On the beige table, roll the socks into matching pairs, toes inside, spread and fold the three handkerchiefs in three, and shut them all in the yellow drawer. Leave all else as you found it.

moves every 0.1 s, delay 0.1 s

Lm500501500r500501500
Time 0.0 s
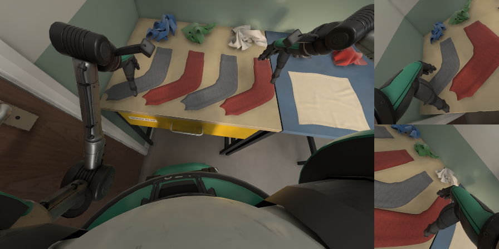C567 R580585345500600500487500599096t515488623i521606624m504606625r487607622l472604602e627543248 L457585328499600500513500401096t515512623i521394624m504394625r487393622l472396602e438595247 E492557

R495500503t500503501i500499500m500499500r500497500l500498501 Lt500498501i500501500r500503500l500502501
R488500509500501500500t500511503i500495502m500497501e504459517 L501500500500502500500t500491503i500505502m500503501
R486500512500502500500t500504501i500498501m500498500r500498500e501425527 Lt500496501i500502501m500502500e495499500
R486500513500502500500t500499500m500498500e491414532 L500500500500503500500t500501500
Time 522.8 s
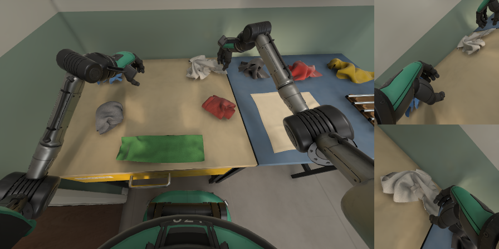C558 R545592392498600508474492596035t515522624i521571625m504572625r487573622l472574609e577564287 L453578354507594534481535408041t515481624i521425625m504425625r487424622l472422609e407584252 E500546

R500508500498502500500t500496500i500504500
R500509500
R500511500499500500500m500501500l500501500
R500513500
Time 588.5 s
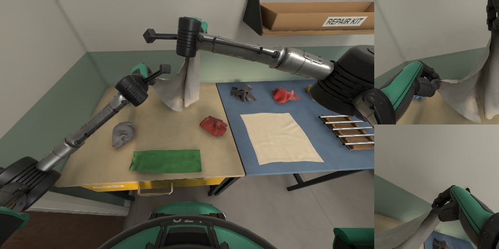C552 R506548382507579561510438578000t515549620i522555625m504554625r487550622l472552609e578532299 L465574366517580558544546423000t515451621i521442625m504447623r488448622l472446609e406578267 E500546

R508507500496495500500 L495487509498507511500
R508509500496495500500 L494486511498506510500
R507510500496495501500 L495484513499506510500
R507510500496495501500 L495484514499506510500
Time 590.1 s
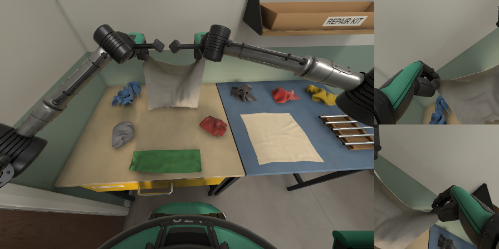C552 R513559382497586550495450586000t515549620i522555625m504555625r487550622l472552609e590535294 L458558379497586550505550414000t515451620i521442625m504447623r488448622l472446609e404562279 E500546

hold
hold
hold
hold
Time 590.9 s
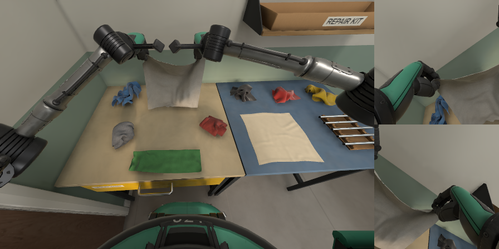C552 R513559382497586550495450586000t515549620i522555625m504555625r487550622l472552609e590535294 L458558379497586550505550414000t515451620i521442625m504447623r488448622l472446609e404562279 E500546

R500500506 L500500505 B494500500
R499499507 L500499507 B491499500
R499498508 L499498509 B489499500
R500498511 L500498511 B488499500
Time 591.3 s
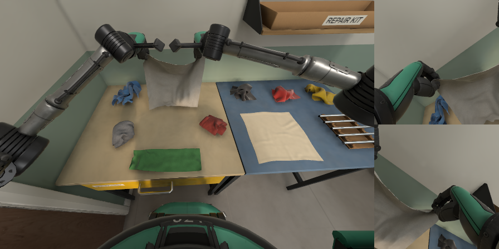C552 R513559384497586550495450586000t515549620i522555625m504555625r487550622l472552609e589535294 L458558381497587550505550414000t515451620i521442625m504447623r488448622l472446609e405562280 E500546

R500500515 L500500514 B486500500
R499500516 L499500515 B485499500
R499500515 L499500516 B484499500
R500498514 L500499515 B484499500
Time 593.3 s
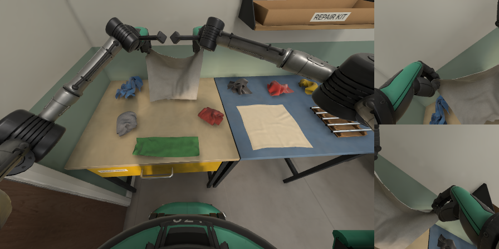C552 R512559400497586550495450586000t515549620i522555625m504555625r487550622l472552609e580535298 L457558397496587550504550414000t515451620i521442625m504447623r488448622l472446609e413560287 E500546

Le525525498
Le528524498
Le531523497
Le533520497
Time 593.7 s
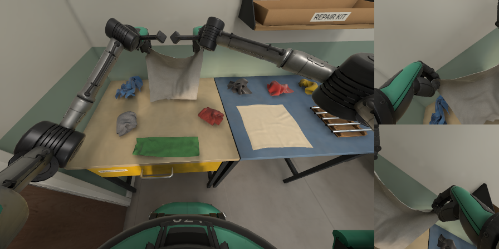C552 R512559400497586550495450586000t515549620i522555625m504555625r487550622l472552609e580535298 L457558397497587550504550413000t515451620i521442625m504447623r488448622l472446609e422569286 E500546

Le532517497
hold
hold
hold
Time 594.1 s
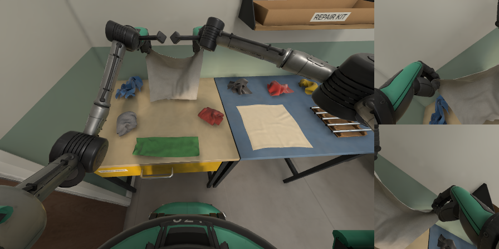C552 R512559400497586550495450586000t515549620i522555625m504555625r487550622l472552609e580535298 L457558397497587550504550413000t515451620i521442625m504447623r488448622l472446609e433576285 E500546

hold
hold
hold
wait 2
R494500512 L492500511
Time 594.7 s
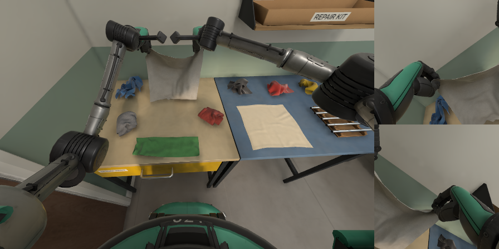C552 R512559400497586550495450586000t515549620i522555625m504555625r487550622l472552609e580535298 L457558397496586550504550414000t515451620i521442625m504447623r488448622l472446609e433575285 E500546

R488499523 L483500523
R483500527 L478500527
R484499523 L479501524
R486499518 L483500519
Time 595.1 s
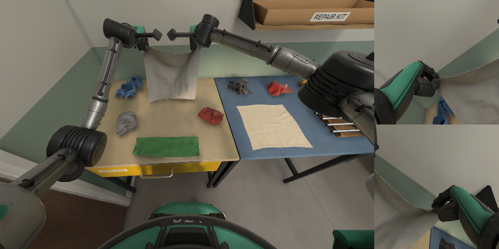C552 R509559407497587550495450587000t515549620i522555625m504555625r487550622l472552609e572534300 L452558404496587550504550413000t515451620i521442625m504447623r488448622l472446609e433571288 E500546

R489498514 L485499514
R491499511 L487498510
R492499508 L489499508
R494499505 L493499505500500499500
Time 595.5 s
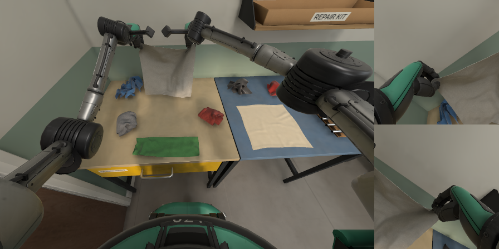C552 R504559413497587550495450587000t515549620i522555625m504555625r487550622l472552609e561534302 L445558410497587550504550413000t515451620i521442625m504447623r488448622l472446609e432567291 E500546

R496500502 L495501502
R498501497 L498501497
R500503491 L500503492
R502506484 L501506484
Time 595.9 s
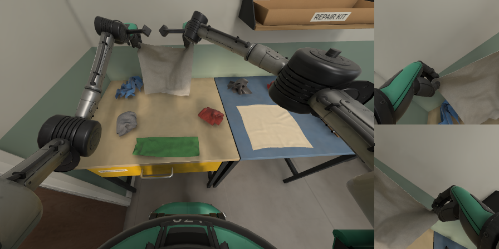C552 R502560414497587550495450586000t515549620i522555625m504555625r487550622l472552609e558534302 L443559411498587550505550413000t515451620i521442625m504447623r488448622l472446609e431566291 E500546

R502509479e523502498 L500508479e489518486
R502511475 L501510474e488520483
R501511472 L501511473e489521481
R501512472499500500500 L501512473e491520481
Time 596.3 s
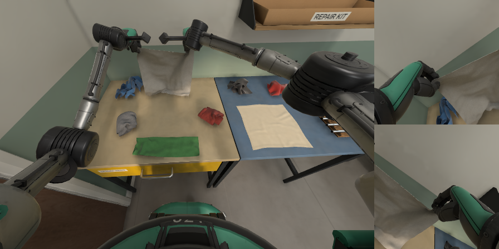C552 R503563407497586551495449586000t515549620i522555625m504555625r487550622l472552609e567535301 L443562404497587550505550414000t515451620i521442625m504447623r488448622l472446609e428573286 E500546

R501513475 L501513475
R502513478 L501512478
R501513480 L501513481
R501513482 L500513482
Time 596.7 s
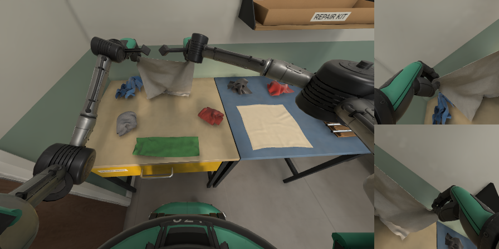C552 R503568396497586550495450586000t515549620i522555625m504555625r487550622l472552609e575538299 L444567394497586550505550414000t515451620i521442625m504447623r488448622l472446609e424580278 E500546

R501514483 L500514482
R501514483 L501514483
R501515483 L501514484
R501515484 L501515484500499500500
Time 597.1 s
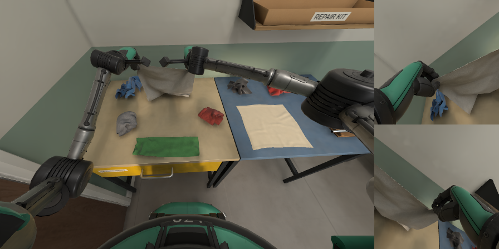C552 R503573389497586550495450586000t515549620i522555625m504555625r487550622l472552609e579542298 L444572386497587550504550414000t515451620i521442625m504447623r488448622l472446609e423586271 E500546

R501515484 L500515484
R501516484e507505496 L501515484
R500515484e506504497 L501515484
R501516484 L501516484
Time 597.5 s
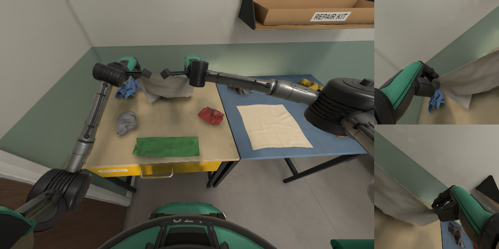C552 R504580383497586550495450586000t515549620i522555625m504555625r487550622l472552609e582545296 L445579380497586550505550414000t515451620i521442625m504447623r488448622l472446609e421590264 E500546

R501516484 L500517484
R501515485 L500515484
R501515484 L501515484
R501515484 L501515484
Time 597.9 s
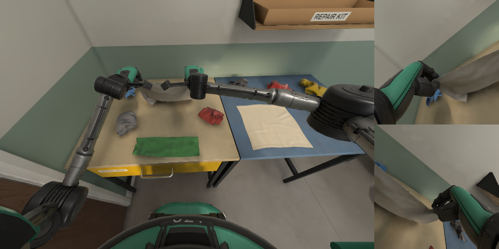C552 R504586376497586550495450586000t515549620i522555625m504555625r487550622l472552609e584548295 L445585373497586550505550414000t515451620i521442625m504447623r488448622l472446609e420594257 E500546

R501514484 L500514484
R501515484 L500514484
R501515485501500500500e504505496 L501515485501500500500
R501515485 L501515485
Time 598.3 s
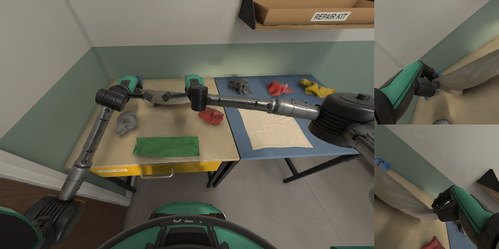C552 R505592370497586550495450586000t515549620i522555625m504555625r487550622l472552609e586551293 L445591367497586550505550414000t515451620i521442625m504447623r488448622l472446609e419596249 E500546

R501514485 L501515484
R501515484 L500515484
R501515484500500500500 L500514485501500500500
R500514485501500500500 L500514485
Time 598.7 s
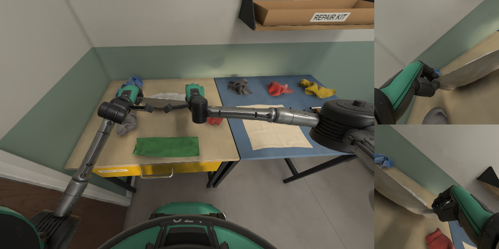C552 R505599364497586551495449586000t515549620i522555625m504555625r487550622l472552609e588554291 L446598361497586551505551414000t515451620i521442625m504447623r488448622l472446609e419598241 E500546

R501514485 L501514484
R501514485 L501514484
R501514484e502505497 L501514485501500500500
R501514485501500500500 L501514485
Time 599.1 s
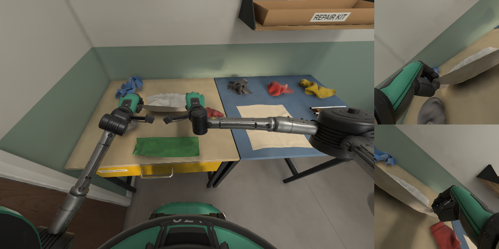C552 R505605358497585552495448585000t515549620i522555625m504555625r487550622l472552609e589558289 L446603355497585552505552415000t515451620i521442625m504447623r488448622l472446609e420599232 E500546

R501513485 L501514484
R501514484501500500500 L501513484501500500500
R501513484 L501513484
R501513484501500500500 L500513484501500500500
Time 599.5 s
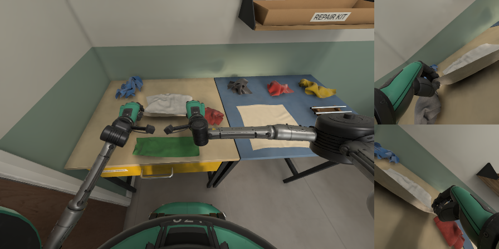C552 R506610352497585553495447585000t515549620i522555625m504555625r487550622l472552609e590561287 L447609349497585553505553415000t515451620i521442625m504447623r488448622l472446609e421600224 E500546

R501513484501500500500 L500513484501500500500
R501513484501500500500e500506496 L501513484501500500500e502498480
R501513484501500500500e500506497 L501513484
R500512484502500500500e500506496 L501513484501500500500
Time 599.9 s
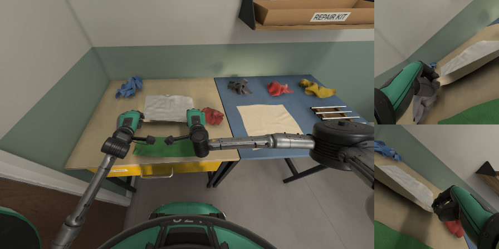C552 R506616345497584554495446584000t515549620i522555625m504555625r487550622l472552609e590564285 L447614342497584554505554416000t515451620i521442625m504447623r488448622l472446609e422599215 E500546

R500512485e500507495 L501512485
R500507490e500504497 L501507490501500500500
hold
hold
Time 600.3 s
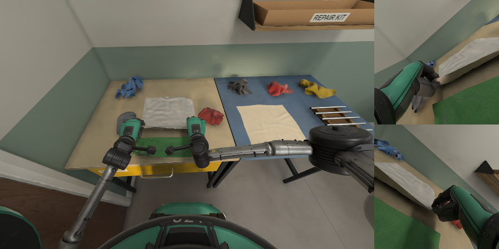C552 R506620340497583556495444583000t515549620i522555625m504555625r487550622l472552609e590567284 L447619337497583556505556417000t515451620i521442625m504447623r488448622l472446609e424598209 E500546

hold
hold
R501502498504500501500 L500502497504500501500
R501504496507500501500 L500504494507500501500
